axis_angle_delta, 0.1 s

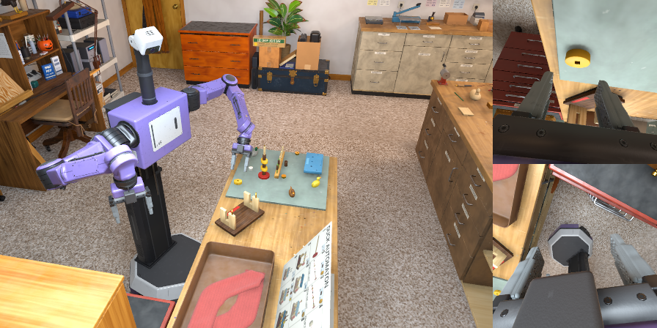R 419 -482 333, 0 0 -100, -57 -82 0, 94. L 377 210 86, 14 -57 -81, 97 25 0, 58. Base. Camera 1206 -1054 1130, -44 70 -56, 85 52 -1

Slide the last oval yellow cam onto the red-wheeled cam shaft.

right position: -0.1 0.0 0.0
left position: 0.3 -0.6 -1.0; rotation: 0.08 -0.57 0.82 0.4
base: 0.0 0.0 0.0
